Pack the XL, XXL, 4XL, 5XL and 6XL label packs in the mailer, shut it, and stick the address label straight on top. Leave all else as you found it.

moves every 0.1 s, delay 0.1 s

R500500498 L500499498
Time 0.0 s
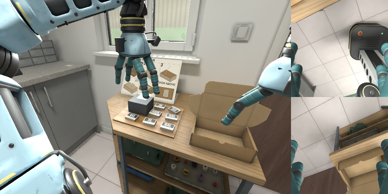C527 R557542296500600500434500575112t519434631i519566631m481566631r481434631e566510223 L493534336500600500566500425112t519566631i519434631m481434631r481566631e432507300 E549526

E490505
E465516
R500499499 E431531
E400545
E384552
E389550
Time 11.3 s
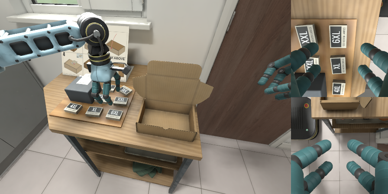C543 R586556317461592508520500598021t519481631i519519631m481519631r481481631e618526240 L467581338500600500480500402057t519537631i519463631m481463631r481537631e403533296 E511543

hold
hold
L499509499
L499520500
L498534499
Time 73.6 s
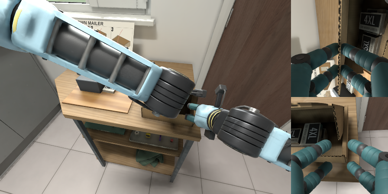C543 R548588322503569573598513483021t519481631i519519631m481519631r481481631e612579257 L519569334517559579487581443000t519507628i519495630m481495630r481507630e440504290 E511543

R551483511482500504500
R546479530485500504500
R535479547487500505500
R517481560490499505500 Lt500477486i500537468m500540464r500459464
R501484568493499504500t500503500i500496500m500497500r500503500
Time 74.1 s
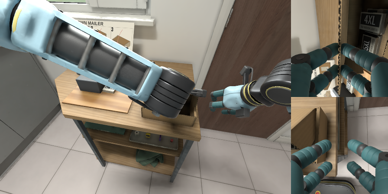C543 R567581331496586550597516480021t519482631i519519631m481519631r481481631e614571258 L519569334517558579487581443000t519507628i519495630m481495630r481507630e440504291 E511543

R485490566495499502500t500501500i500496499
R474497561495500501500t500501500i500498500m500499500r500501500
R463505551496500501500t500503500i500495499m500496499r500504499
R455512543496500500500t500501500i500499500m500499500r500501500e453488536
R449517536496500500500t500503499i500495498m500495498r500505498e452489531 L499499500501501499500
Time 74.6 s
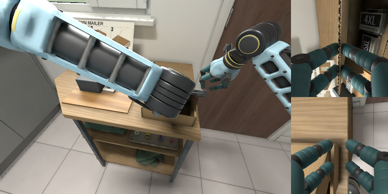C543 R561579355491591541596518480015t519484631i519515631m481517631r481484631e599567275 L519569334517559579487581443000t519507628i519495630m481495630r481507630e440504290 E511543

R447520533496501500500t500500501i500501501m500500501r500500501 L499499500503501499500
R446522531496501500500t500503499i500495499m500496499r500504499 L500498501505500498500
R446522530496500500500t500507497i500489496m500490496r500510496 L500498501506500499500
R451525525497500500500t500499501i500502501m500501501r500499501 L500498501506500498500
R458528518498500500500t500497502 L500498501506500498500
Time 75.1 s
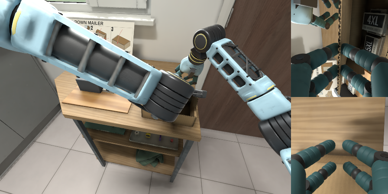C543 R538588371490594532596518478002t519490629i519508629m481509628r481491628e572561288 L519568334518554582488584447000t519507628i519495630m481495630r481507630e441504290 E511543

R471528506499500500500 L500498501506500498500
R483525495 L501498501507500499500
R493517491t500499500 L500502499513500498500e514498497
Ri500501500 L500507497520500496500
L499511495526500494500t500478487m500541463
